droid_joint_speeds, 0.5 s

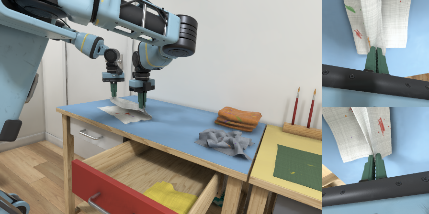R joints 104 30 -99 93 77 -76 -11, 524 -141 849, 8 -2 -100, 97 -24 8, 4. L joints 112 19 -110 76 91 -67 -66, 578 100 855, 8 -2 -100, -83 56 -8, 2. Torso joints 443. Base. Camera -166 -676 1058, 82 52 -23, 55 -83 9

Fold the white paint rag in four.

[0.00, -0.01, -0.05, 0.00, 0.04, 0.03, 0.01, 0.95, -0.03, -0.01, -0.01, -0.01, 0.02, -0.02, -0.06, 0.96, 0.002, 0.000, 0.000, 0.000]
